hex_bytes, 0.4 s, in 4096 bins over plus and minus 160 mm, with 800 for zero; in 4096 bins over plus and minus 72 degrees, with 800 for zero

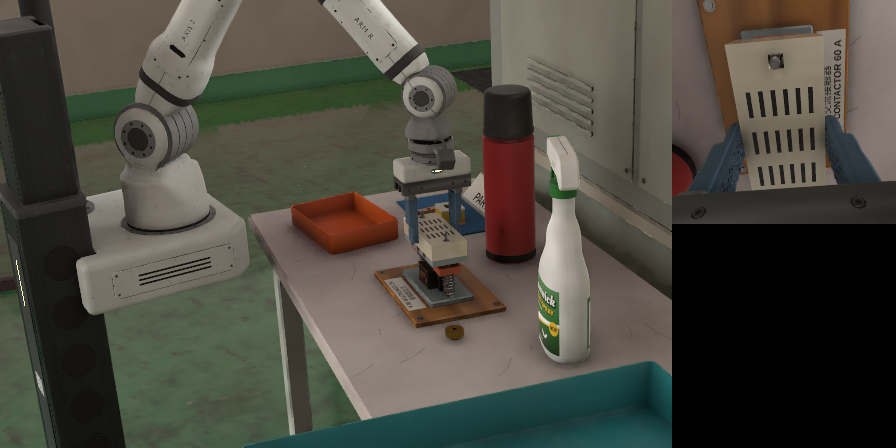R 105 647 1637, -1 100 -1, -96 -1 -26, 56. Camera 1553, -3 36 93, 100 8 0

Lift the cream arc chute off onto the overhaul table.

8138046458008008008FA
